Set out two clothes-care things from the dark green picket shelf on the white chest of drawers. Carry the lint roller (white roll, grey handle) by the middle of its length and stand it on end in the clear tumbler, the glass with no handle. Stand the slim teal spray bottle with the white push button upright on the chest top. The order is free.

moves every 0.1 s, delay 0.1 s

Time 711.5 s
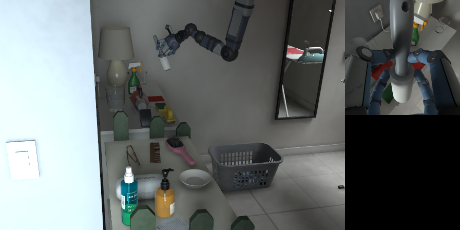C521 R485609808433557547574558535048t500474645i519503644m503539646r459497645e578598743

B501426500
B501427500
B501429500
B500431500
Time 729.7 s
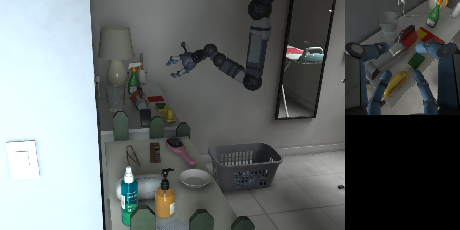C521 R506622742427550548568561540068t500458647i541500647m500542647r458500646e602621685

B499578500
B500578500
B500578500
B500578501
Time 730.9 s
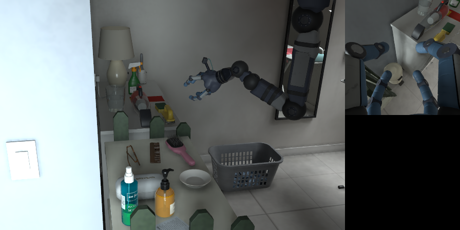C521 R527622647427550548568562540068t500458647i541500647m500542647r458500646e623621589

B500568500
B500566500
B499563500
B499561500
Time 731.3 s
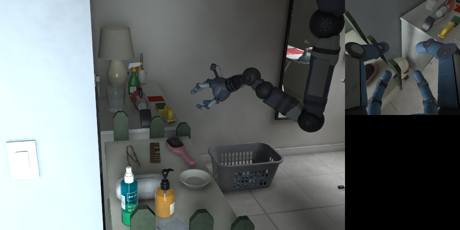C521 R534622618427550548568562540068t500458647i541500647m500542647r458500646e629621561

B500559500
B500557500
B500555500
B500552500
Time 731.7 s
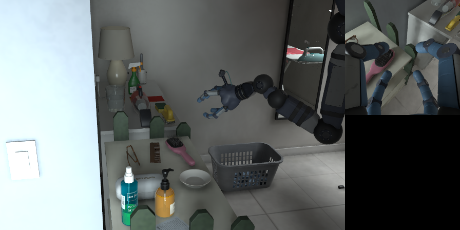C521 R539622594427550548568562540068t500458647i541500647m500542647r458500646e635621536

B500549501
B500547501
B500544500
B500541500
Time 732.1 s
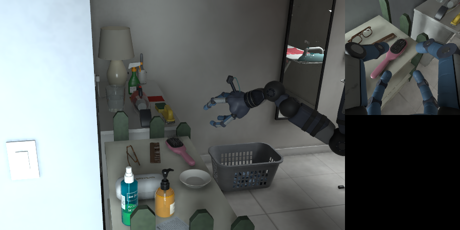C521 R544622574427550547568562540068t500458647i541500647m500542647r458500646e639621515

B500537500
B500534500
B500531500
B500528500
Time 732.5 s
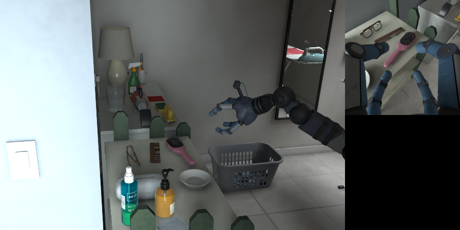C521 R547622559427550548568562540068t500458647i541500647m500542647r458500646e643621499

B500525500
B500521500
B500517500
B500514500
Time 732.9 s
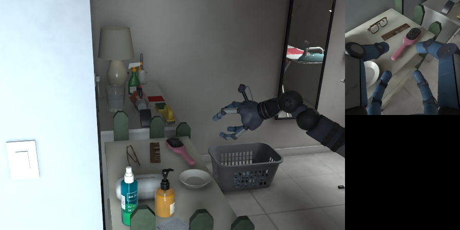C521 R549622549427550548568562540068t500458647i541500647m500542647r458500646e645621489

B500511500
B500507500
B500503500
hold
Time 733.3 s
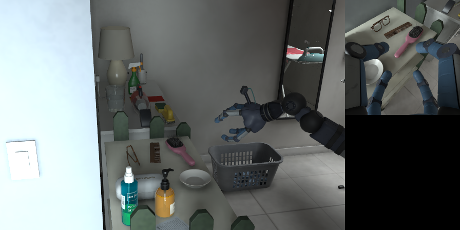C521 R550622545427550548568562540068t500458647i541500647m500542647r458500646e646621484

hold
Rt500499500i501500500m500501500r499500501
Rt500492502i514500502m500508502r490500502
Rt500478504i537500501m500522503r465500501
Rt500464501i555500493m500534501r449500495
Rt500467499i559500480m500536498r441500483
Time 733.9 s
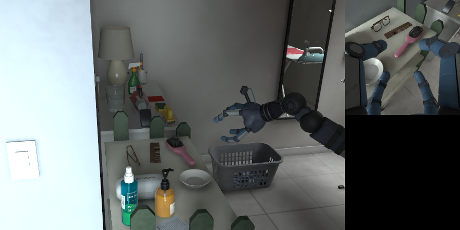C521 R550622545427550548568562540084t500450649i555500649m500550649r447500649e646621484

Rt500479497i539500482r463500485
Rt500488497i519500488m500513497r478500486
Ri508500494r491500492
Rt500498499r492500493
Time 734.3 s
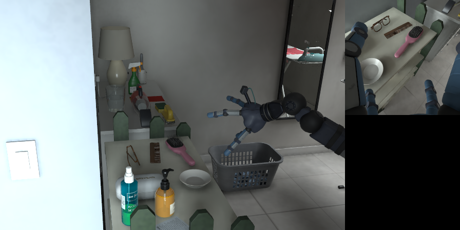C521 R550622545427550548568562540150t500415647i611500632m500585647r391500635e646621484

R499499496501499500500t500505500m500499500r495500495
R493497482504494499500t500509500m500495500
R487495467508488498500t500511500m500491500
R481493453511483498500t500510500m500490500
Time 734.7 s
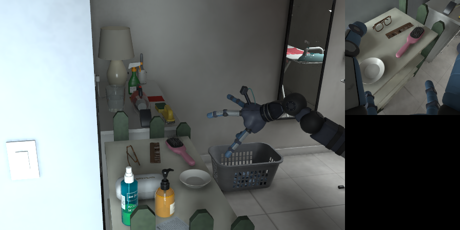C521 R549621542426549546567560544149t500419647i614500629m500584647r389500632e647621484

R478492445513480498500t500508500m500489500
R475493441513479497500t500506500m500489500
R472493442513480498500t500504500m500489500
R468493442513481498500t500505500m500489500
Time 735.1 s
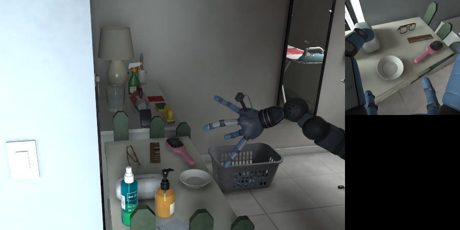C521 R539618520417545533553548570125t500430647i614500629m500571647r390500633e647621484

R467495443513483498500t500506500m500489500
R463496445512485497500t500507500m500489500
R460499447512487496500t500507500m500489500
R456500450511490494500t500507500m500490500
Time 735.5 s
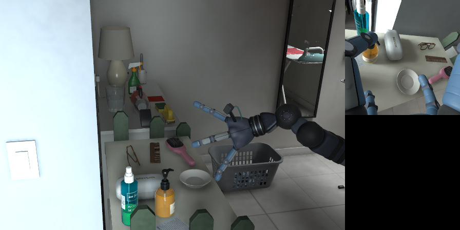C521 R525616496412543520535531589105t500437647i614500629m500558647r390500633e635620482

R456502453511492493500t500507500m500495500
R457501457511494491500t500508500m500496500
R462502464510495490500t500508500
R469501471509496491500t500500499m500496499r496500496
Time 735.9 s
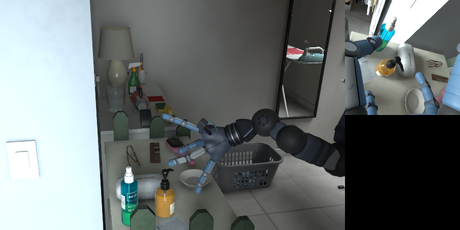C521 R506617476414549517526512596088t500446647i614500629m500549647r390500633e613613470

R479502480507497493500t500505499i497500502m500488498r497500498
R489501489t500503500i501500500m500501500r496500496
R497500497501500498500t500506499i499500500m500496499r496500497
R501500500500500499500t500501500i502500498m500506501r497500497
